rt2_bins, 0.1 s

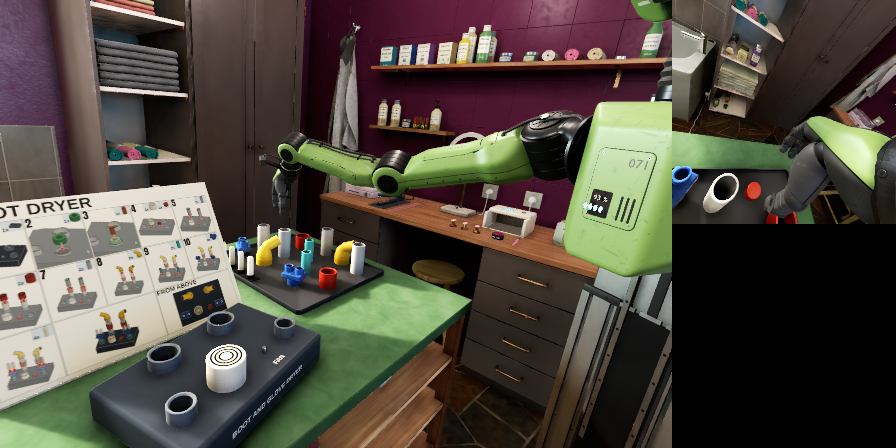R 480 -731 132, 0 0 -100, -1 -100 0, 64, tips 15 8 124, 24 86 126, 6 86 125, -10 40 66. Base. Camera 683 359 431, -32 -90 -30, -95 32 7

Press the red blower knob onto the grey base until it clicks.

0 128 128 124 128 128 128 87 128 128 128 128 128 128 128 128 128 128 128 128 128 128 128
